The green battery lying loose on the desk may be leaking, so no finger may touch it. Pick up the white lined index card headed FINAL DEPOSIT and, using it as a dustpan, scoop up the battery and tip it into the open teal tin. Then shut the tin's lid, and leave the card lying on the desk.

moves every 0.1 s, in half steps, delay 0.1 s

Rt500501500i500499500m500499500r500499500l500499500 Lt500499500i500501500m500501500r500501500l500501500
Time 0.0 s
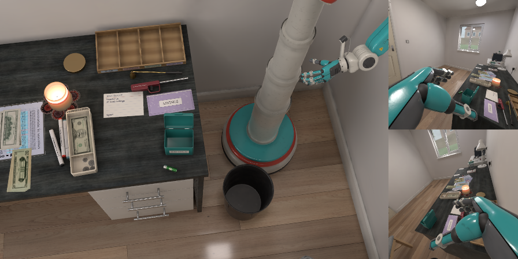C567 R509779486512542410401514493063t510492581i514569582m503570583r492570580l481569568e561728523 L583778417417544534548524584063t510508581i514431582m503430583r492430580l481431568e646730442

R496496486496502502500t500512501i500488501m500488500r500488500l500491504 L497502495494500498500t500488501i500512501m500512500r500512500l500509504
R492490467490504502500t500512501i500487501 L489504488484502494500t500486501i500513501
R485482443485504503500t500513500i500488500m500488500r500489500l500492503 L484508481477504491500t500487500i500512500m500512500r500511500l500508503
R481476424479506503500t500510500i500491500m500489500r500490500l501491501 L480510478471504488500t500493500i500505500m500507500r500507500l500508501
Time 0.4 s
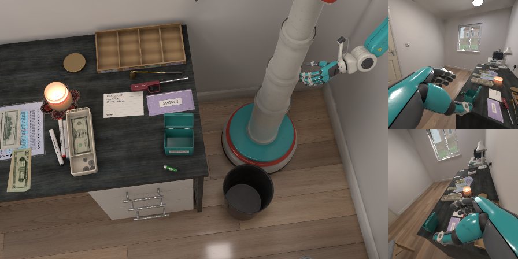C567 R508777481510538408401512494046t510503582i514558583m503559583r492559580l481561571e561728522 L581779415419549532550529582045t510496583i514442583m503441583r492440580l481439571e645731442

R480470412476506503500t500506500i500498500m500497500r500494500e487518478 L478510476468504486500t501488499i500506500m500505500r500507500l500507501
R482464406477504502500t502522495i500488498m500492498r500495500l500495500e481516479 L479508475465504486500t500497500i500504500m500505500
R485458406477502499500t500509498i500495499m500498499e482516475 L479508475465504486500t501484497i500508499m500504499
R488454406479500498500t502521493i500487497m500492498l500499500 L479508475468504486500t499502500i500501500m500502500
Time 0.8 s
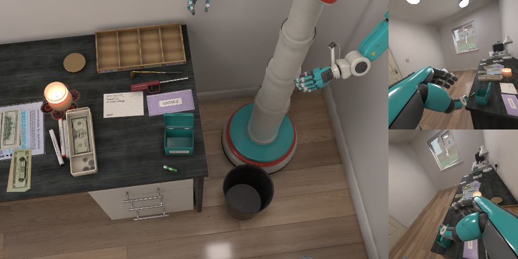C567 R504771464506524403401510496028t510514582i514551583m503552583r492552580l482553572e559732517 L578781410424562522555541573030t510487582i514448583m503447583r492448580l481446572e642733440

R491450409484498497500t499490502i500504501m500501501 L481506476469506484500i500499500
R497446411487494497500m500501501 L483506477467506483500
R500444413490490497500 L484506476466506484500
R503440416491488498500 L484504476469506484500
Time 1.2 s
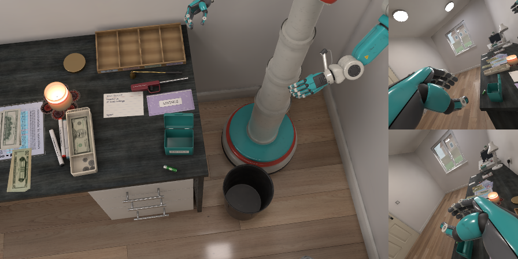C567 R502759441510510401401512492024t510515582i514549583m503550582r492551580l482552572e553735512 L573784404434575506564552557029t510488582i514449583m503449583r492448580l481447572e638735438

R507438417496486499500 L484504476469508484500
R513434417502484501500 L485502477467508483500
R518432420506482505500 L487502476467508483500
R522430424509478508500e403466465 L487502476467508483500
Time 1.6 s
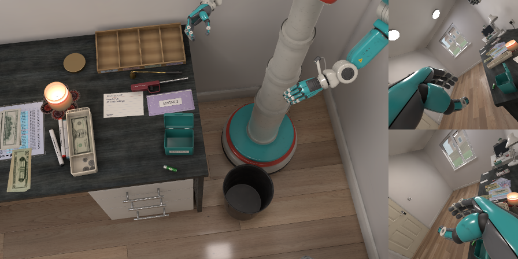C567 R504745423521509403403511480028t510512582i514550583m503550583r492551580l482552572e538734509 L569785398444582490573555540030t509489582i514449583m503449583r492448580l481447572e635736435

R525432430517478511500e407456455 L488500477470508483500
R527434437521478515500 L489498475470508483500
R525442445524480518500 L491498474469508481500
R522450456524482521500 L489498475469508481500
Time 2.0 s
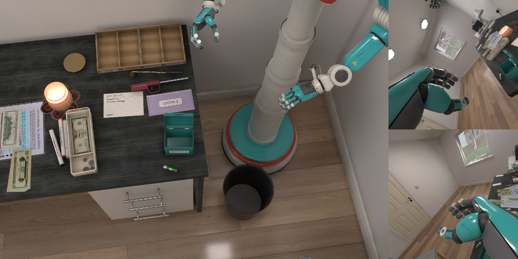C567 R509731408534524409406506466028t510512582i514550583m503550583r492551580l482552572e518725500 L566785391454585474582552523030t509489582i514449583m503449583r492448580l481447572e632736432

R520456464525486523500 L491498477471510481500
R517460470526490525500 L492496475471510481500
R515462476526492525500 L492494475470510480500
R511466478526494525500 L492494475470510480500
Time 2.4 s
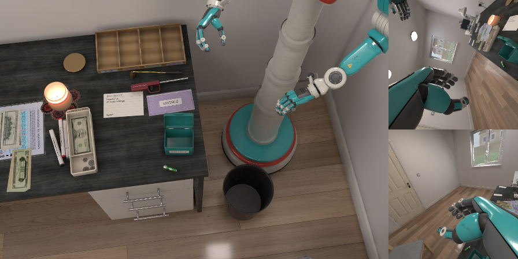C567 R512724401537544418409499459028t510512582i514550583m503550583r492551580l482552572e508715489 L565785386462584460589544508030t509489582i514449583m503449583r492448580l481447572e631735427

R508470481525496526500 L492494475471510481500
R506472484525498526500 L492492475471510481500
R502474488525500526500 L494492476471510478500
R499474492525502526500 L495492475471510478500
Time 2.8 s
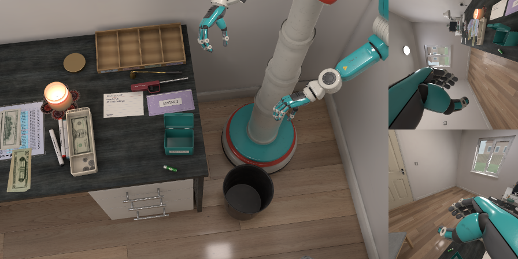C567 R513718396527568431412489455028t510512582i514550583m503550583r492551580l482552572e505709480 L562783379472577443595528491030t509489582i514449583m503449583r492448580l481447572e629733420

R498476493525504526500e498468459 L495490475473510480500
R495476493523506525500e501466459 L494488476473510480500
R494474495523508525500 L495486475474512478500
R491474498523510525500 L497486476474512478500
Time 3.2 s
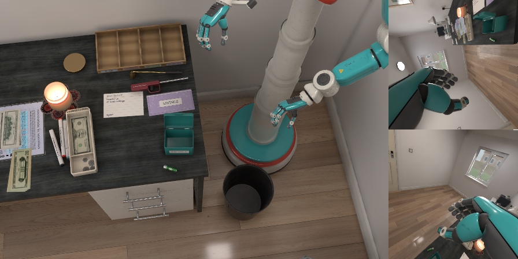C567 R512713394510583445413481455028t510512582i514550583m503550583r492551580l482552572e505702471 L561781373478567429597510479030t509489582i514449583m503449583r492448580l481447572e627728410

R490476499523510525500 L497486476473512477500
R489476501522512527500 L497486476473512477500
R487476502522514527500e510466467 L497484476475510477500
R486474504522516524500e512462468 L497484479475510477500
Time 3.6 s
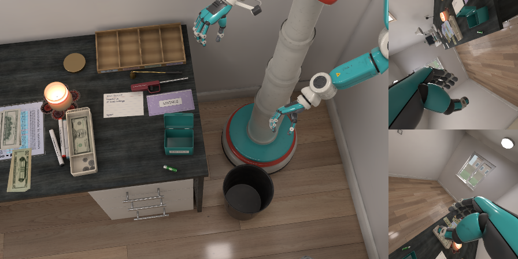C567 R509708394489591460414471458028t510512582i514550583m503550583r492551580l482552572e506696464 L560778366482556419595488471030t509489582i514449583m503449583r492448580l481447572e623723403

R486472507520516522500e514464468 L497482479475512477500
R488472508520518522500 L497482479475512477500
R488474508519516521500 L498480477475512477500
R490478505514514517500 L498480477477512475500
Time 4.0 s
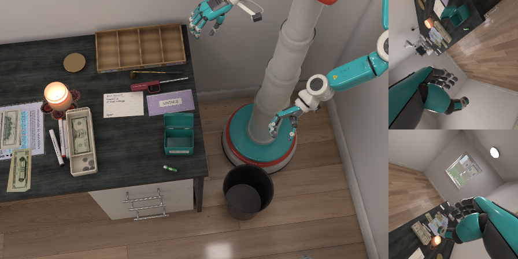C567 R505703394471593476414464463028t510512582i514550583m503550583r492551580l482552572e509688458 L559775361484544412589468468030t509489582i514449583m503449583r492448580l481447572e620718398

R493486505509508511500 L498480477475512474500
L498478480475512474500
L498476480478512473500
L498478480478512473500
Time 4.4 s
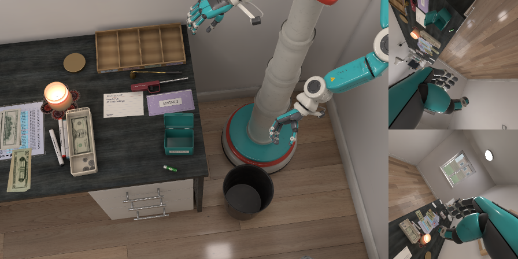C567 R504700395462591485415459466028t510512582i514550583m503550583r492551580l482552572e511686455 L559770355483531406578446468030t509489582i514449583m503449583r492448580l481447572e616713395

L498476480478512473500
L500476482478512473500e471472488
L500476482479512472500
L501474480479512472500
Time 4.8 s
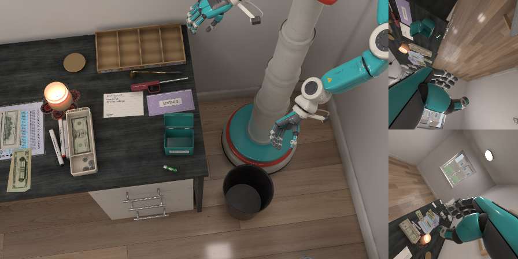C567 R503700395462591485415459466028t510512582i514550583m503550583r492551580l482552572e511686455 L558765350478518404560425473030t509489582i514449583m503449583r492448580l481447572e612707392

L503474481481512473500
L503474481481510473500
L501472483481510470500e481484497
L503472484482512469500e484486497
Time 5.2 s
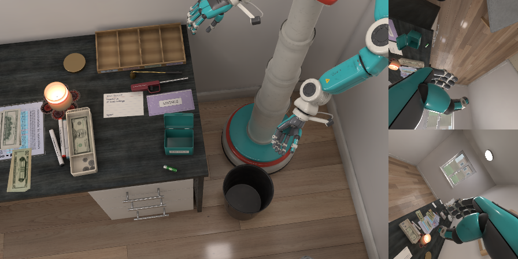C567 R503700395462591485415459466028t510512582i514550583m503550583r492551580l482552572e511686455 L558759345473508404540411481030t509489582i514449583m503449583r492448580l481447572e608701390

L503476487484510473500e490492499
L502478488485508477500e492496501
L502484494490506484500
hold
